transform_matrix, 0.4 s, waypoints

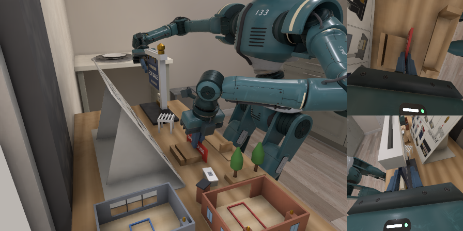R 457 -212 177, 0 88 -48, 100 0 -1, 28. L 442 225 38, -1 -32 -95, -100 0 1, 4. Base. Camera 722 765 394, -33 -86 -40, -93 36 -1
right matrix: 0.010 1.000 -0.001 0.457 0.475 -0.004 0.880 -0.212 0.880 -0.010 -0.476 0.177; gripper: 0.028
left matrix: 0.008 -1.000 -0.011 0.442 -0.947 -0.004 -0.320 0.225 0.320 0.012 -0.947 0.038; gripper: 0.004
base: 0.000 0.000 0.000

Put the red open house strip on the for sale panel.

right matrix: 0.011 1.000 -0.001 0.457 0.475 -0.004 0.880 -0.232 0.880 -0.010 -0.475 0.187; gripper: 0.047
left matrix: 0.008 -1.000 -0.010 0.440 -0.947 -0.004 -0.320 0.224 0.320 0.012 -0.947 0.063; gripper: 0.000
